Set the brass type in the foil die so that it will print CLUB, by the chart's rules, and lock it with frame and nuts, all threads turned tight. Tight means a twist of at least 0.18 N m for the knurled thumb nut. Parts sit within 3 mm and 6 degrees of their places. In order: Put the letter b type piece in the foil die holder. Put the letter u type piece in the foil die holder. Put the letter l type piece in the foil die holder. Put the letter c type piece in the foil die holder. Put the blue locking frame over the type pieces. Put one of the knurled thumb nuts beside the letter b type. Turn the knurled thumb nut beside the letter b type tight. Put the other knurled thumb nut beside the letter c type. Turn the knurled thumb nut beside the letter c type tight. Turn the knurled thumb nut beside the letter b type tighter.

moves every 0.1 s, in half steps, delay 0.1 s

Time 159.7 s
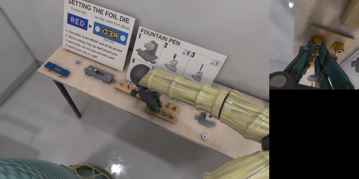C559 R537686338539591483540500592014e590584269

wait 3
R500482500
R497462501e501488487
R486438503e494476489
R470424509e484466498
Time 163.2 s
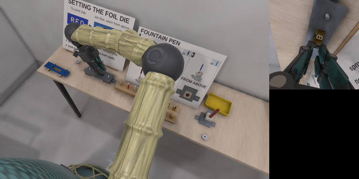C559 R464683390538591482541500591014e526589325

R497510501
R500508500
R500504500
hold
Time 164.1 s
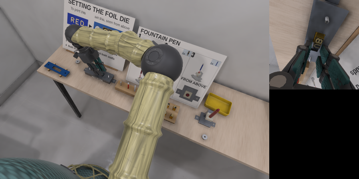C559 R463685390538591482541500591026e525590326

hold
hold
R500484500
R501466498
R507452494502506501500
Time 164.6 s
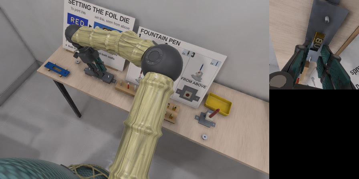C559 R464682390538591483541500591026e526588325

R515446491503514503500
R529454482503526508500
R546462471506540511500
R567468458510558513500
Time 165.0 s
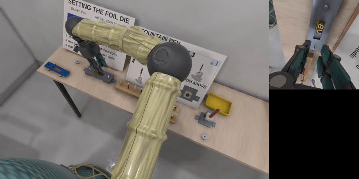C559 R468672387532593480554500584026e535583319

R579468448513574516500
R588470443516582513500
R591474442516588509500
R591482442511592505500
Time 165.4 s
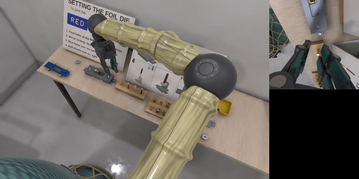C559 R483666378513597478586499550026e554578305

R592490444506592502500
R590496448502590501500
R591498451500592500500
R590498454500592500500
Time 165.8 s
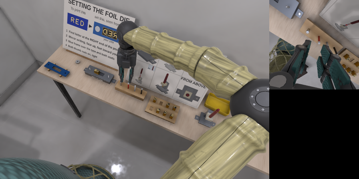C559 R503664366497598481599500484026e572572284

R592500455498592499500
R595502459497592501500
R596504459497592503500
R598510462495590507500e551508402
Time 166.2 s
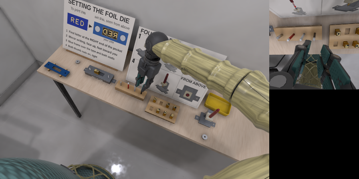C559 R523664356485598487565501424026e584568263

R598518462495588513500
R596526466495584517500
R591530468498578521500
R577528471501564518500
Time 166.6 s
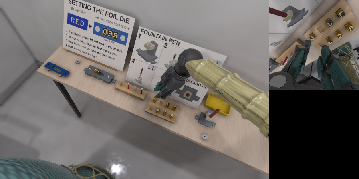C559 R547669347468595501497500400026e598574235

R562528475503552514500
R541530484503534510500
R525534493502520505500
R512528496501510503500
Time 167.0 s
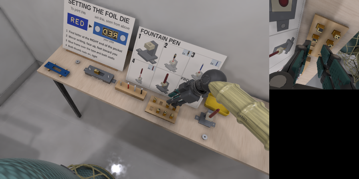C559 R558674342461591515465500406026e603580224

R503518497500504500500
R498510499
R497506501
hold
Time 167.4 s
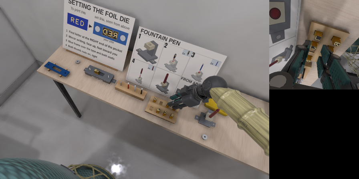C559 R560679342461591517461500408026e604582223

hold
hold
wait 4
R497498501
hold
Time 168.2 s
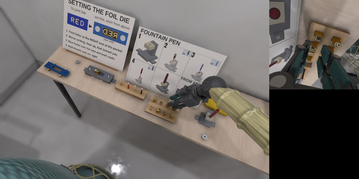C559 R560680342461591517461500408026e604582223

hold
hold
R498514499
R498526499
R498528499
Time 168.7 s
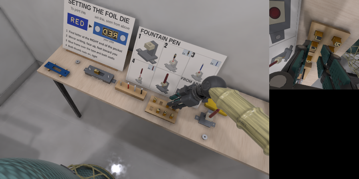C559 R560680342461591517461500408026e604582224

R498520499
R498512499
R500508500
hold
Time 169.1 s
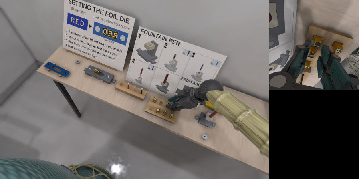C559 R560685342461591517461500408026e604584225

hold
R498498499500500500474
hold
hold
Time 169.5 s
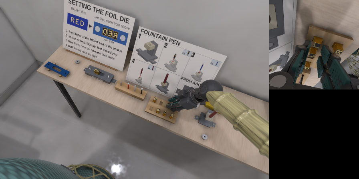C559 R560686342461591517461500408024e604584225

hold
hold
hold
R499484502
R497466501
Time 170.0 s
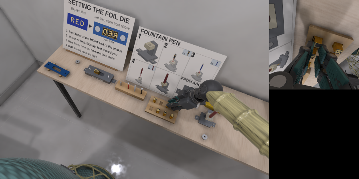C559 R560685342461591517461500408014e604583225

R492446503499496497500
R483434506498488495500
R469436513497474492500
R452446517496458488500
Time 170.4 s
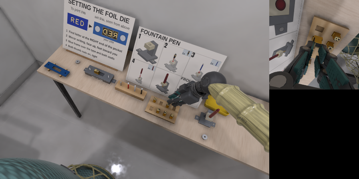C559 R556672343463592512470500405014e601577226

R431454526498442484500
R416456531499430480500
R407460533502420479500
R401466535503412482500
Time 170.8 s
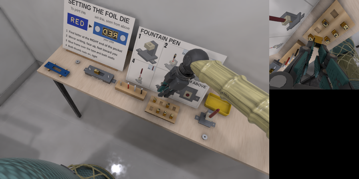C559 R540663349475597495520501402014e592568244

R402476538505408489500
R404486541504408495500
R405494541503406499500
R407498542500406500500
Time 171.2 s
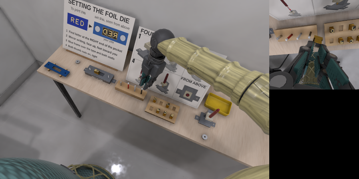C559 R519659358488598485579500439014e581567266

R408500545500406500500
R411500548502406501500e449526594
R411504550499406502500
R412510553496408500500
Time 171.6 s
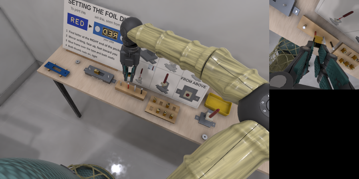C559 R501659367500598481600500496014e572570283

R410520556490408498500
R409528558487408495500
R415536556485414490500
R421540550484424485500
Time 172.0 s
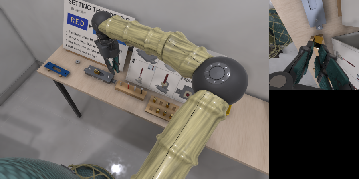C559 R482664379517596477579500561014e554577304

R434540540489438485500
R450540534492450488500
R469538522497466492500
R482538512500482496500
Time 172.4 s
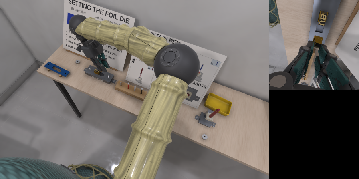C559 R468673388537591481544501590014e531585321

R491530505501492498500
R497520501
R501510498
R501506498
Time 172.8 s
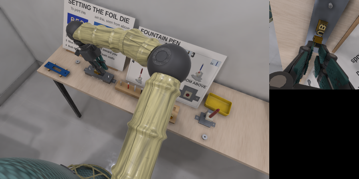C559 R467678389538591483541500591014e529587323

R500502500
hold
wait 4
R503500499
hold
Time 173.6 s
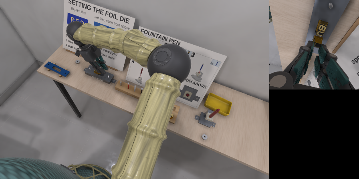C559 R467679389538591483541500591014e530587323

hold
hold
R496508500
R495516502
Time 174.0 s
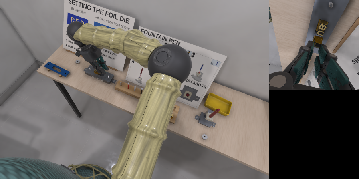C559 R467679389538591483541500591014e530587323

R495518502
R497516501
R500512500
R500510500
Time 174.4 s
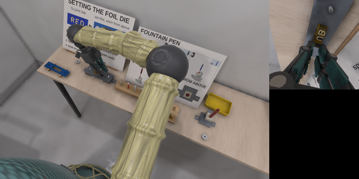C559 R467683389538591482541500591014e529589324

R497508501
R497504501
hold
hold
R498502499500500500512
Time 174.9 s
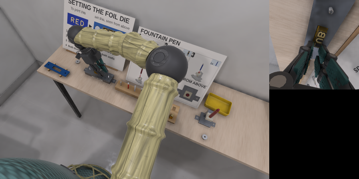C559 R467684389539591483541500591014e529590325

hold
hold
hold
hold
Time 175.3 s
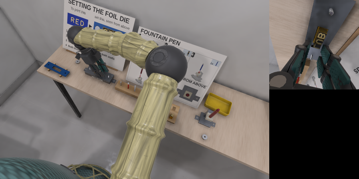C559 R466685389539591483541500591026e529590325

hold
R500482500
R503462499
R512440492
R526430483
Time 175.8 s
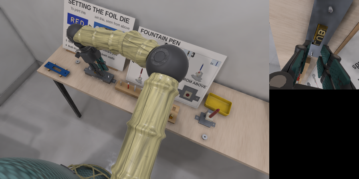C559 R467681389538591483541500591026e529588324

R550436466
R571450453
R588460443
R597468436
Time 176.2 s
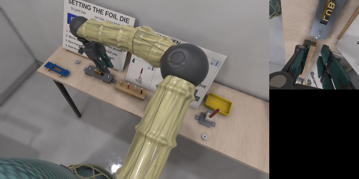C559 R479666381538591483541500591026e544577311

R600476435
R601486433498498499500
R601494431e588494421
R601498431e586502421
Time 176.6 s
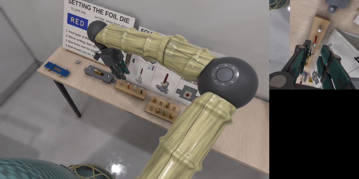C559 R501662366539591484540500592026e563573294

R602500434
R602502434
R601508433
R600514435
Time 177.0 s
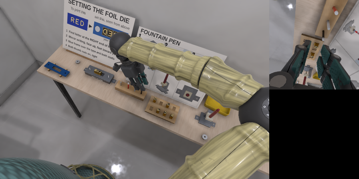C559 R523662352538591484540500592026e580573275

R598524434e572526408
R595532435
R586538442
R573540452
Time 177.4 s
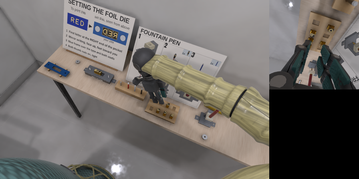C559 R544668338538591483540500592026e594579256

R548542466
R527542481
R511534494
R503524497
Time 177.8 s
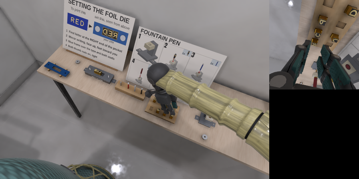C559 R553676331539591483540500592026e598583250

R500512500
hold
R499502502
R498500499
